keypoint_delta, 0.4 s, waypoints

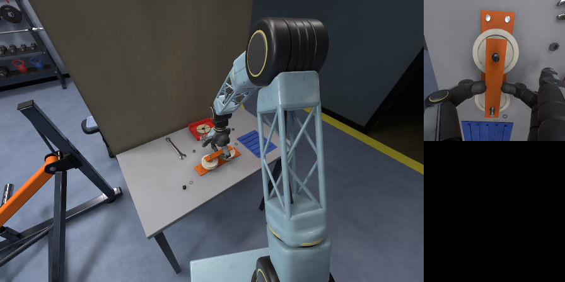R 37 730 668, 0 100 0, -56 0 83, 26, tips 0 -27 157, 30 104 173, 0 22 160, -30 95 176. Camera 788, 0 69 73, 100 0 0

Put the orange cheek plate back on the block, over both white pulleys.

R501507500492499513508499489t500511495i500505497m500483491r500500500
